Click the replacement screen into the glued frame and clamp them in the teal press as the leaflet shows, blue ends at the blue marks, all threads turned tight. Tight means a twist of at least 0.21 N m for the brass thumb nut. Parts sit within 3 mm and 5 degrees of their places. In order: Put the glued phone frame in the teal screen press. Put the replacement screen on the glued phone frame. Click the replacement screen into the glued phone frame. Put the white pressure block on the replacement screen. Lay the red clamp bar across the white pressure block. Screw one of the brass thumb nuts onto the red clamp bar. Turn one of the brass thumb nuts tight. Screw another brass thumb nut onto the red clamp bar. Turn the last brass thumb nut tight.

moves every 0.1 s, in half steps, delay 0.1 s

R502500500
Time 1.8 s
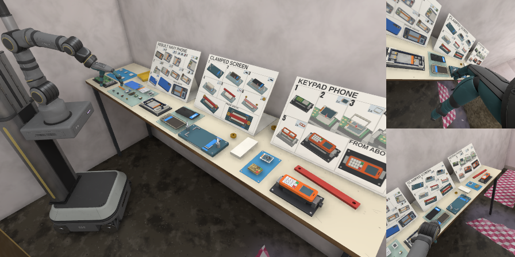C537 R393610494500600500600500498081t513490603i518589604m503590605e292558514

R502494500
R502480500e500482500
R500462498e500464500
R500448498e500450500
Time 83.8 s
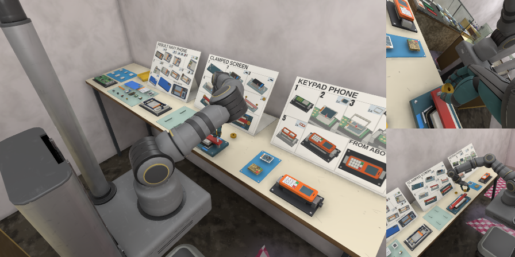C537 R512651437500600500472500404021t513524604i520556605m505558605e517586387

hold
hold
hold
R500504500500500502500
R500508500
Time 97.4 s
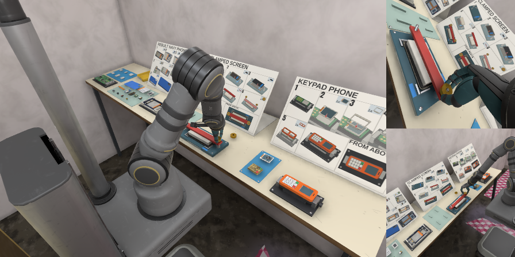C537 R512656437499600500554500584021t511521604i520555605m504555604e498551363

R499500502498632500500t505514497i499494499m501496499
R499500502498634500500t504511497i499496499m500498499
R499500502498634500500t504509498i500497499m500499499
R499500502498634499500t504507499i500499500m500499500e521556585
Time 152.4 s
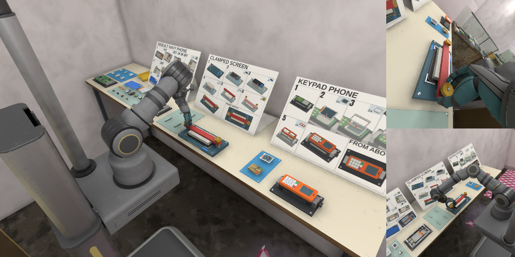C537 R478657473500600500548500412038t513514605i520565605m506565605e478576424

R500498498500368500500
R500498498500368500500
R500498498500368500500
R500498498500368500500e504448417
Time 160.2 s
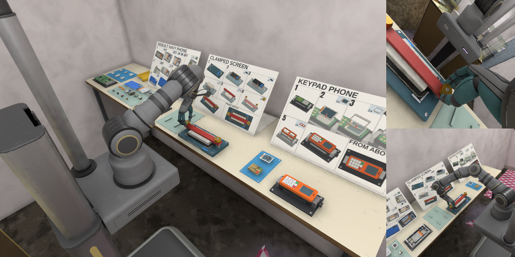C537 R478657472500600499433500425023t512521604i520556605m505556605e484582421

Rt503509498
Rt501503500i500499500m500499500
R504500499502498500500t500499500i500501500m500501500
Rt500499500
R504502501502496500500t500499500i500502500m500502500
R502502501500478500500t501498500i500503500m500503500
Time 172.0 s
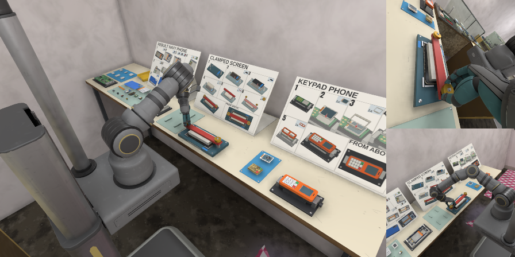C537 R479657472501600500492500400019t509524604i521553604m504557605e480581426

R497498497500544502500t508533484i497486495m500482492
R495498497500546502500
R496498499500546500500t512533484m500481492
R494498500500546500500
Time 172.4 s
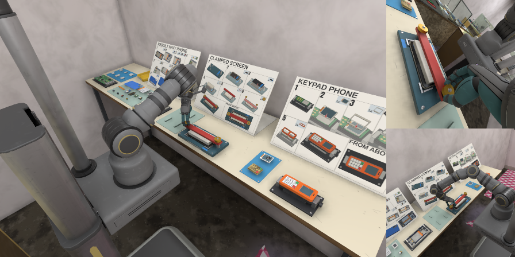C537 R479657472500600500465500406018t505524603i521552604m506558605e482583425

R494498500502546500500
R494498500502546501500t515532485i497489496
R494498500500542502500
R492498502500534502500t518531486i497490496
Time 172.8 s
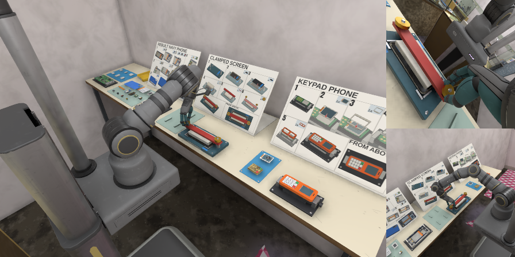C537 R479657472500600500442500419018t504524603i521551604m508558605e484583422

R492498502500522500500t518530487i497491497m496481492
Rt519529487i497492497
Rt519529487m497482492
Rt519529487
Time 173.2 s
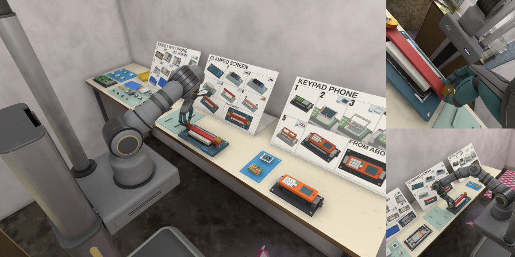C537 R479657472501600499435500424019t507524604i522553605m505558605e484582422

Ri496490496m500484493
Rt513522492i497492497m500487495
Rt504508498i499497499m500496499
Rt499500500i500501500m500501500
Rt499499500
Rt500499500i499502500m500502500
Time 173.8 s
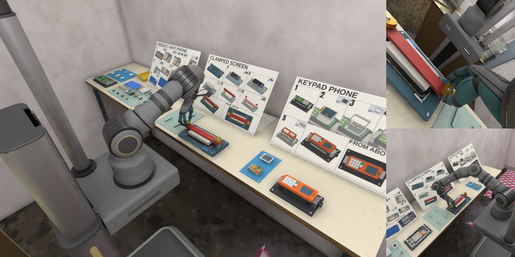C537 R478657472500600500435500424023t507521604i523555605m505559605e484582422

Rt500499500i499501500m500503500
Rt501494500i500505500m500506500
Rt504488500i500512500m500510500
Rt504490500i499513500
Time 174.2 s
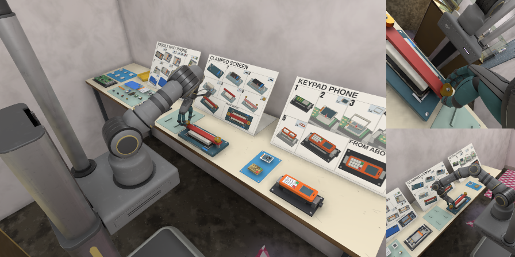C537 R478657472500600500434500425035t508515604i522561605m505565606e484582421

Rt504494500i498508500m501504500
hold
Rt502500500i499500500
hold
Rm500499500
hold
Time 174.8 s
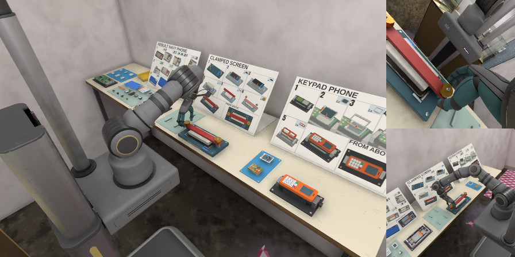C537 R478657472500600500434500425046t513510604i520569605m505569605e485582421

hold
R502474500e503494489
R501446498500498500500e499480488
R500416494500486500500
R501406487500470500500
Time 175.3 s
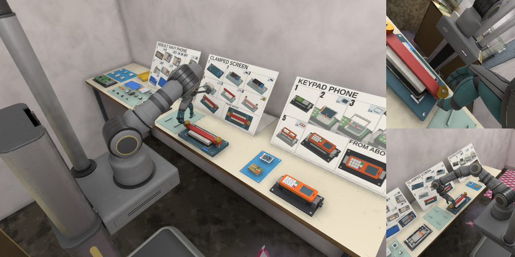C537 R478649472501600500436500423046t513510604i520569605m505569605e484579420

R500414477500440500500
R502432468500416500500
R503450464500398500500
R505458462498394500500
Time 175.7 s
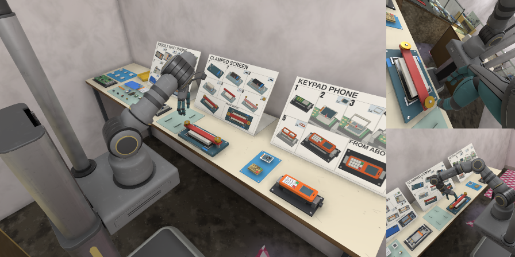C537 R478635467500600501478501402046t513510604i520569605m505569605e480570417

R503462462498392500500
R503464462498392499500e465434449
R503466464500398498500
R504468466498408500500
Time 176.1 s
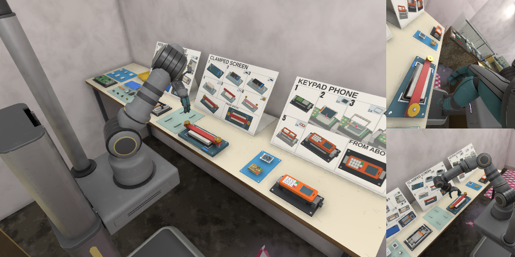C537 R479629460500600501545501411046t513510604i520569605m505569605e475559408

R503476472498428500500
R503484481498450500500
R502492491500474500500
R501496498500490500500
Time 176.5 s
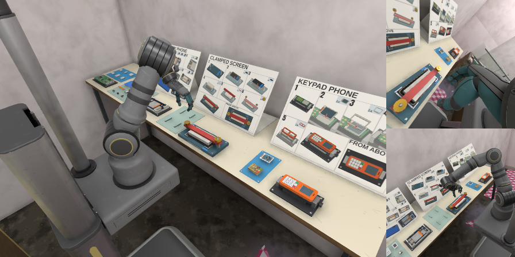C537 R479625456500600500574500433046t513510604i520569605m505569605e470552399

hold
hold
hold
hold
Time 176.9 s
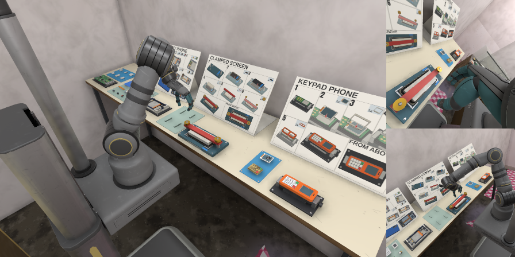C537 R479625456500600500575500434046t513510604i520569605m505569605e470552399

hold
hold
hold
hold
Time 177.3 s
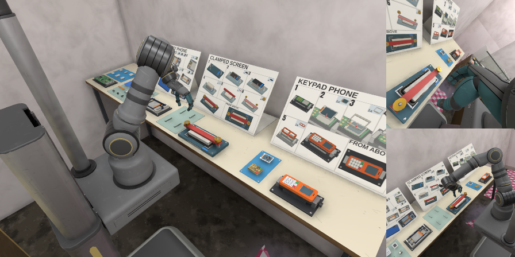C537 R479625456500600500575500434046t513510604i520569605m505569605e470552399

done
